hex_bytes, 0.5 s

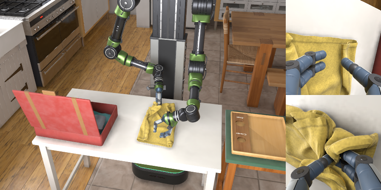R 90 1196 1649, 0 88 -47, -1 47 88, 0, tips 0 -4 145, 12 3 146, -12 4 148. L 75 1165 1337, -54 84 3, -82 -53 21, 27, tips 0 23 146, 12 -21 147, -12 -21 147. Base. Camera 1232, -1 56 83, 100 1 0

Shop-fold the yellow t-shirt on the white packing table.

800800800800800800FFF80080080080080080080080080080176568DA8F7FE7EBC9D800800800800800800800800800800800800
